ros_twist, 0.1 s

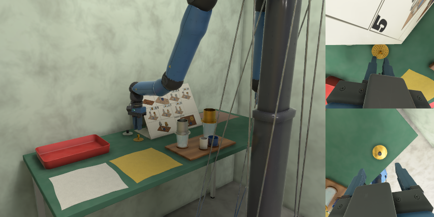R 215 -481 178, 0 0 -100, -65 -76 0, 76. L 558 219 77, 0 0 -100, -94 -34 0, 18. Base. Camera -635 949 552, 77 -59 -26, -61 -79 -1

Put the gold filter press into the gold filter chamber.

right_twist: {linear: {x: 0.000, y: 0.000, z: 0.000}, angular: {x: 0.00, y: 0.00, z: 0.00}}
right_gripper: {position: 0.076}
left_twist: {linear: {x: -0.005, y: -0.002, z: -0.033}, angular: {x: 0.00, y: 0.00, z: 0.00}}
left_gripper: {position: 0.032}
cmd_vel: {linear: {x: 0.000, y: 0.000}, angular: {z: 0.00}}
